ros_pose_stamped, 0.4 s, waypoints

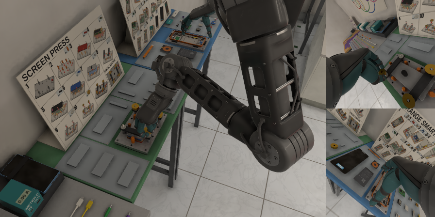R 158 -339 91, 0 0 -100, 100 0 0, 96, tips 15 -12 123, 21 106 124, 4 106 125, -13 107 122. L 237 215 76, -1 0 -100, -51 -86 1, 17, tips 15 -32 124, 24 -65 125, 6 -63 125, -10 -43 56. Base. Camera 83 781 801, 13 -67 -73, -98 -21 2
right_pose: {position: {x: 0.1579, y: -0.3393, z: 0.0910}, orientation: {x: -0.707, y: -0.707, z: 0.000, w: 0.002}}
right_gripper: {position: 0.0960}
right_thumb: {thumb_x: 0.0150, thumb_y: -0.0121, thumb_z: 0.1231}
right_index: {index_x: 0.0211, index_y: 0.1057, index_z: 0.1242}
right_middle: {middle_x: 0.0040, middle_y: 0.1064, middle_z: 0.1253}
right_ring: {ring_x: -0.0125, ring_y: 0.1067, ring_z: 0.1216}
left_pose: {position: {x: 0.2368, y: 0.2150, z: 0.0758}, orientation: {x: 0.965, y: -0.263, z: -0.004, w: 0.003}}
left_gripper: {position: 0.0174}
left_thumb: {thumb_x: 0.0154, thumb_y: -0.0317, thumb_z: 0.1236}
left_index: {index_x: 0.0236, index_y: -0.0648, index_z: 0.1251}
left_middle: {middle_x: 0.0061, middle_y: -0.0634, middle_z: 0.1246}
left_ring: {ring_x: -0.0102, ring_y: -0.0425, ring_z: 0.0559}
base: {forward: 0.0000, left: 0.0000, turn_left: 0.000}

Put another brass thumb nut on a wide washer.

right_pose: {position: {x: 0.1578, y: -0.3389, z: 0.0909}, orientation: {x: -0.707, y: -0.707, z: 0.000, w: 0.000}}
right_thumb: {thumb_x: 0.0149, thumb_y: -0.0120, thumb_z: 0.1231}
right_index: {index_x: 0.0211, index_y: 0.1056, index_z: 0.1243}
right_ring: {ring_x: -0.0126, ring_y: 0.1067, ring_z: 0.1216}
left_pose: {position: {x: 0.2360, y: 0.2149, z: 0.0690}, orientation: {x: 0.965, y: -0.264, z: -0.004, w: 0.003}}
left_gripper: {position: 0.0031}
left_thumb: {thumb_x: 0.0158, thumb_y: -0.0450, thumb_z: 0.1194}
left_index: {index_x: 0.0224, index_y: -0.0568, index_z: 0.1229}
left_middle: {middle_x: 0.0059, middle_y: -0.0563, middle_z: 0.1218}
left_ring: {ring_x: -0.0102, ring_y: -0.0426, ring_z: 0.0558}
base: {forward: 0.0000, left: 0.0001, turn_left: 0.000}
